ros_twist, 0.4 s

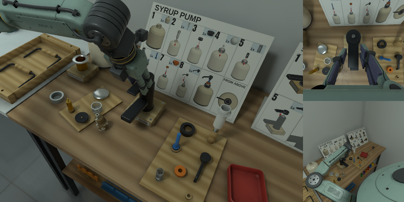R 733 -134 176, 42 5 -90, 11 -99 0, 38. Camera 384 -428 589, 56 39 -73, 62 -78 5

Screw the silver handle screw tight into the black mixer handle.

twist: {linear: {x: 0.000, y: 0.000, z: 0.043}, angular: {x: -0.02, y: 0.00, z: 0.02}}
gripper: {position: 0.038}
